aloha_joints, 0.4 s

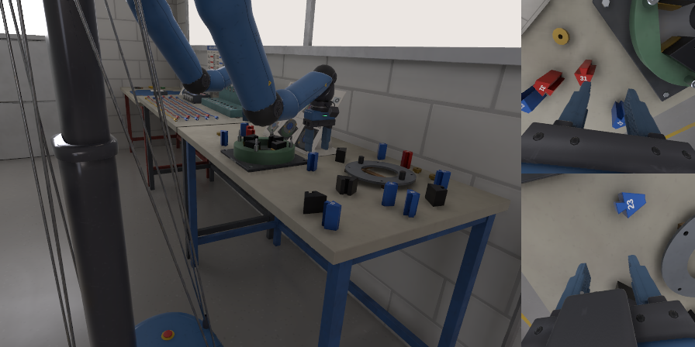R joints -18 25 82 0 -107 -64, 559 -58 114, 0 0 -100, 99 -13 0, 56. L joints 20 32 74 0 -106 104, 587 400 130, 0 0 -100, -83 -55 0, 48. Torso joints 805. Base. Camera -223 -827 402, 55 76 -34, 82 -57 4
[0.349, 0.562, 1.286, 0.003, -1.850, 1.807, 0.51, -0.315, 0.443, 1.433, 0.004, -1.869, -1.125, 0.60, 0.805, 0.000, 0.000, 0.000]

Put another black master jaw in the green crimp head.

[0.349, 0.562, 1.285, 0.002, -1.849, 1.807, 0.51, -0.101, 0.372, 1.497, 0.000, -1.868, -1.952, 0.60, 0.805, 0.000, 0.000, 0.000]
